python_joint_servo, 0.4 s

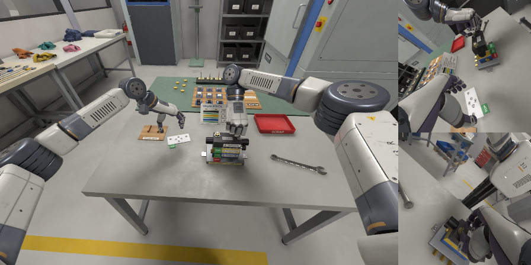R joints 97 22 -104 61 124 -112 -140, 551 -171 124, 0 1 -100, -100 -1 0, 5, tips 17 33 106, 18 60 108, 6 44 65, -10 42 57, -22 41 52. L joints 73 33 -65 80 91 -70 -30, 621 94 111, 0 0 -100, -33 94 0, 70, tips 15 -4 125, 21 -90 126, 4 -90 125, -12 -90 122, -27 -91 109. Torso joints 556. Base. Head -2 43. Camera 131 -3 533, 73 -3 -68, -4 -100 0
right.servo_j([1.692, 0.385, -1.810, 1.061, 2.171, -1.963, -2.441])
right.gripper.move(0.005)
right.move_thumb(0.017, 0.033, 0.106)
right.move_index(0.018, 0.060, 0.108)
right.move_middle(0.006, 0.044, 0.065)
right.move_ring(-0.010, 0.042, 0.057)
right.move_little(-0.022, 0.041, 0.052)
left.servo_j([1.280, 0.569, -1.129, 1.389, 1.585, -1.229, -0.520])
left.gripper.move(0.070)
left.move_thumb(0.015, -0.004, 0.125)
left.move_index(0.021, -0.090, 0.126)
left.move_middle(0.004, -0.090, 0.125)
left.move_ring(-0.012, -0.090, 0.122)
left.move_little(-0.027, -0.091, 0.109)
torso.move(0.556)
base.move(0.000, 0.000, 0.000)
head.move(-0.043, 0.749)

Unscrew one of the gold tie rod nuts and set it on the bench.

right.servo_j([1.732, 0.341, -1.885, 1.076, 2.125, -1.994, -2.644])
right.gripper.move(0.008)
right.move_thumb(0.017, 0.029, 0.106)
right.move_index(0.019, 0.064, 0.108)
right.move_ring(-0.010, 0.042, 0.058)
left.servo_j([1.282, 0.568, -1.129, 1.387, 1.587, -1.230, -0.521])
left.move_thumb(0.015, -0.004, 0.124)
left.move_little(-0.027, -0.092, 0.108)
torso.move(0.555)
